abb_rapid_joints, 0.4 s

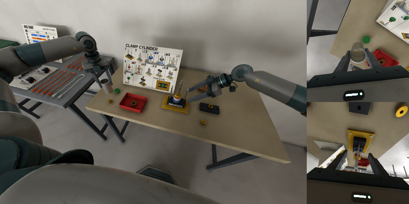R joints 77 44 -82 103 -76 56 -38, 603 -77 114, 1 66 -75, -100 1 -1, 82. L joints 90 70 -90 106 -90 90 -107, 545 460 123, 0 0 -100, 61 -79 0, 56. Torso joints 725. Base. Head 16 51. Camera 128 21 584, 60 17 -78, 27 -96 0
T_ROB_R: MoveAbsJ [76.9,44.4,-81.8,103.4,-75.8,56.5,-38.1], vmax, fine, tool0;
T_ROB_R: g_MoveTo 81.8;
T_ROB_L: MoveAbsJ [90.4,69.9,-89.8,105.7,-89.8,90.2,-106.7], vmax, fine, tool0;
T_ROB_L: g_MoveTo 55.8;
Set_torso [724.6];
Set_base [0.0,0.0,0.0];
Set_head [15.6,51.1];

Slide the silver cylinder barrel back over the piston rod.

T_ROB_R: MoveAbsJ [85.5,43.8,-89.2,102.1,-82.3,70.1,-33.3], vmax, fine, tool0;
T_ROB_L: MoveAbsJ [94.9,59.9,-89.2,109.9,-86.0,93.6,-92.2], vmax, fine, tool0;
T_ROB_L: g_MoveTo 46.0;
Set_base [0.0,0.1,0.0];
Set_head [15.6,51.0];
